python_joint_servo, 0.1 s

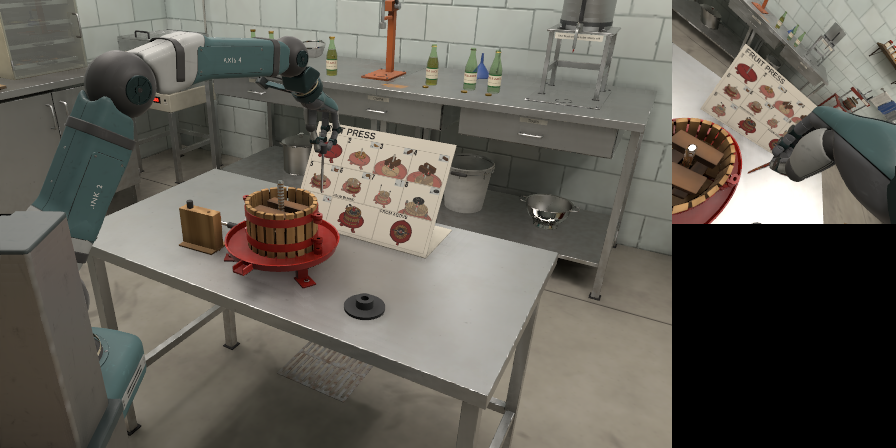R joints 39 25 72 47 1, 570 -394 323, 0 1 -100, 77 -64 -1, 6, tips 15 36 124, 21 53 125, 4 60 125. Torso joints 518. Base. Camera -631 -428 716, 90 0 -44, 0 -100 1
arm.servo_j([0.681, 0.428, 1.257, 0.815, 0.010])
arm.gripper.move(0.006)
arm.move_thumb(0.015, 0.036, 0.124)
arm.move_index(0.021, 0.053, 0.125)
arm.move_middle(0.004, 0.060, 0.125)
torso.move(0.518)
base.move(0.000, 0.000, 0.000)

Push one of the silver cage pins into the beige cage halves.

arm.servo_j([0.700, 0.439, 1.321, 0.734, -0.003])
arm.gripper.move(0.000)
arm.move_thumb(0.015, 0.047, 0.120)
arm.move_index(0.021, 0.048, 0.123)
arm.move_middle(0.005, 0.053, 0.122)
base.move(0.000, 0.000, 0.001)
